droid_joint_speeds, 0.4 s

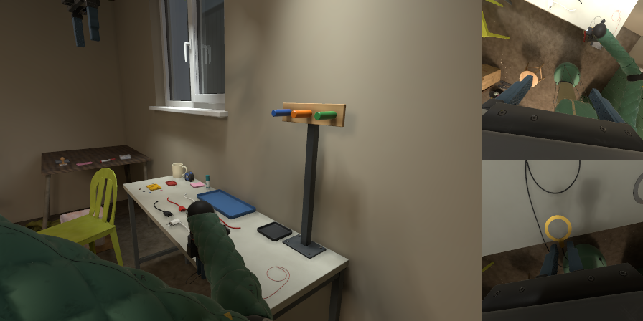R joints 48 24 -71 96 -128 92 73, 702 6 10, 0 0 -100, -16 -99 0, 18. L joints -17 133 52 123 139 -88 58, 503 210 723, 0 0 -100, 0 -100 0, 110. Torso joints 790. Camera 251 -611 570, 70 68 -23, 70 -72 0

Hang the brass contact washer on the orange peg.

[0.00, 0.00, -0.01, -0.01, -0.02, 0.00, 0.00, 1.00, 0.00, 0.00, 0.00, 0.00, 0.00, 0.00, 0.00, 0.00, 0.000]
